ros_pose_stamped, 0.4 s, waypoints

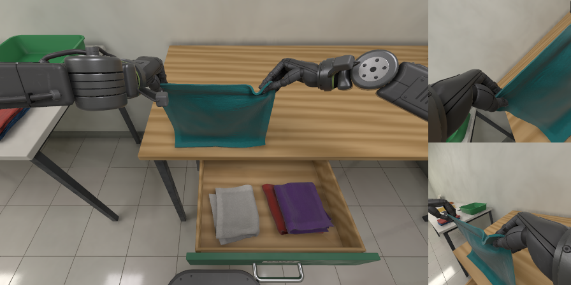R 520 -122 1027, -15 77 -62, 94 31 17, 0, tips 12 37 105, 19 44 106, 3 42 108, -11 38 102, -22 39 91. L 518 124 1027, 39 -6 -92, -91 15 -39, 0, tips 13 -31 105, 18 -44 106, 5 -41 105, -10 -38 102, -24 -40 92. Base. Head 0 52. Camera 128 0 1319, 61 0 -79, 0 -100 0
right_pose: {position: {x: 0.5195, y: -0.1223, z: 1.0267}, orientation: {x: -0.496, y: -0.750, z: -0.314, w: 0.305}}
right_gripper: {position: 0.0000}
right_thumb: {thumb_x: 0.0116, thumb_y: 0.0369, thumb_z: 0.1049}
right_index: {index_x: 0.0186, index_y: 0.0438, index_z: 0.1060}
right_middle: {middle_x: 0.0029, middle_y: 0.0419, middle_z: 0.1076}
right_ring: {ring_x: -0.0105, ring_y: 0.0381, ring_z: 0.1025}
right_little: {little_x: -0.0223, little_y: 0.0386, little_z: 0.0909}
left_pose: {position: {x: 0.5181, y: 0.1236, z: 1.0275}, orientation: {x: -0.633, y: 0.748, z: -0.152, w: 0.129}}
left_gripper: {position: 0.0000}
left_thumb: {thumb_x: 0.0134, thumb_y: -0.0310, thumb_z: 0.1051}
left_index: {index_x: 0.0181, index_y: -0.0443, index_z: 0.1062}
left_middle: {middle_x: 0.0045, middle_y: -0.0412, middle_z: 0.1052}
left_ring: {ring_x: -0.0104, ring_y: -0.0382, ring_z: 0.1025}
left_little: {little_x: -0.0236, little_y: -0.0395, little_z: 0.0921}
base: {forward: 0.0000, left: 0.0000, turn_left: 0.000}
head: {pan: 0.001, tilt: 0.909}

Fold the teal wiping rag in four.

right_pose: {position: {x: 0.5502, y: -0.1261, z: 0.9939}, orientation: {x: -0.505, y: -0.756, z: -0.286, w: 0.302}}
right_thumb: {thumb_x: 0.0196, thumb_y: 0.0786, thumb_z: 0.0763}
right_index: {index_x: 0.0149, index_y: 0.0185, index_z: 0.0919}
right_middle: {middle_x: 0.0051, middle_y: 0.0257, middle_z: 0.0972}
right_ring: {ring_x: -0.0105, ring_y: 0.0380, ring_z: 0.1024}
right_little: {little_x: -0.0224, little_y: 0.0385, little_z: 0.0908}
left_pose: {position: {x: 0.5490, y: 0.1221, z: 0.9946}, orientation: {x: -0.638, y: 0.753, z: -0.124, w: 0.103}}
left_thumb: {thumb_x: 0.0196, thumb_y: -0.0723, thumb_z: 0.0775}
left_index: {index_x: 0.0148, index_y: -0.0173, index_z: 0.0919}
left_middle: {middle_x: 0.0041, middle_y: -0.0291, middle_z: 0.0979}
left_ring: {ring_x: -0.0104, ring_y: -0.0381, ring_z: 0.1025}
left_little: {little_x: -0.0235, little_y: -0.0395, little_z: 0.0921}
base: {forward: 0.0002, left: -0.0002, turn_left: 0.000}
head: {pan: 0.003, tilt: 0.909}
